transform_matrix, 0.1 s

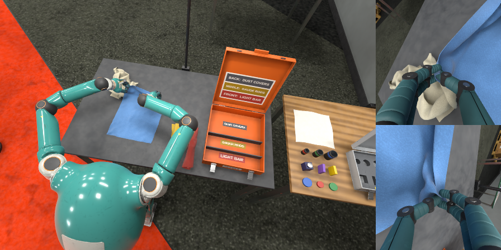R 675 -99 62, 64 -12 -76, 76 -10 65, 0, tips 0 -3 141, 12 9 144, -12 4 144. L 711 119 83, 59 -24 -77, -78 -43 -46, 0, tips 0 1 145, 12 -2 146, -12 -6 147. Base. Camera -39 -367 1124, 46 3 -89, 17 -99 5
right matrix: 0.151 0.756 0.637 0.675 0.988 -0.100 -0.116 -0.099 -0.024 0.647 -0.762 0.062; gripper: 0.000; thumb: 0.000 -0.003 0.141; index: 0.012 0.009 0.144; middle: -0.012 0.004 0.144
left matrix: 0.221 -0.775 0.592 0.711 -0.867 -0.434 -0.245 0.119 0.447 -0.459 -0.768 0.083; gripper: 0.000; thumb: 0.000 0.001 0.145; index: 0.012 -0.002 0.146; middle: -0.012 -0.006 0.147
base: 0.000 0.000 0.000

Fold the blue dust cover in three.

right matrix: 0.144 0.730 0.669 0.666 0.989 -0.092 -0.113 -0.099 -0.021 0.678 -0.735 0.063; thumb: 0.000 0.014 0.130; index: 0.012 -0.008 0.136; middle: -0.012 -0.010 0.136
left matrix: 0.213 -0.756 0.619 0.694 -0.865 -0.440 -0.239 0.119 0.453 -0.485 -0.748 0.086; gripper: 0.001; thumb: 0.000 -0.027 0.125; index: 0.012 0.018 0.134; middle: -0.012 0.018 0.134
